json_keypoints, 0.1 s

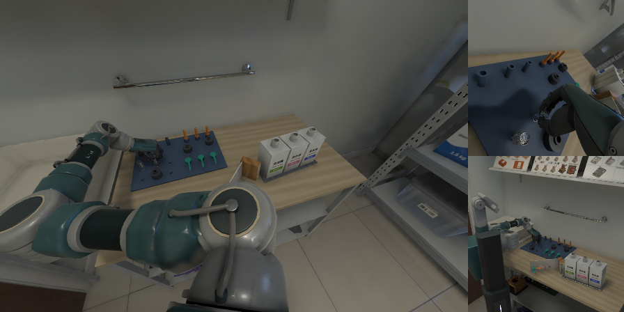R 474 -532 56, 0 1 -100, -66 -75 0, 12, tips 15 34 124, 24 59 126, 6 62 125, -10 40 63, -21 39 57. Base. Head -84 45. Camera 62 -84 567, 7 -70 -71, -99 -10 0
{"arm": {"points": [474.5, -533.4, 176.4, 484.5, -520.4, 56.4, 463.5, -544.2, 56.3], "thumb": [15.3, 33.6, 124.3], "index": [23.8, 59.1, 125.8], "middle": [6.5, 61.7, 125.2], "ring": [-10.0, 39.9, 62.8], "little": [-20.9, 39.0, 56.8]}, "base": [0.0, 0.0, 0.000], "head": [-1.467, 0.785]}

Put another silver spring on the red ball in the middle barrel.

{"arm": {"points": [470.4, -533.9, 181.9, 476.6, -525.3, 61.9, 463.4, -540.3, 61.8], "thumb": [15.3, 39.4, 123.3], "index": [22.8, 55.0, 124.7], "middle": [6.4, 57.7, 124.2], "ring": [-10.1, 40.0, 60.8], "little": [-20.6, 39.2, 55.3]}}
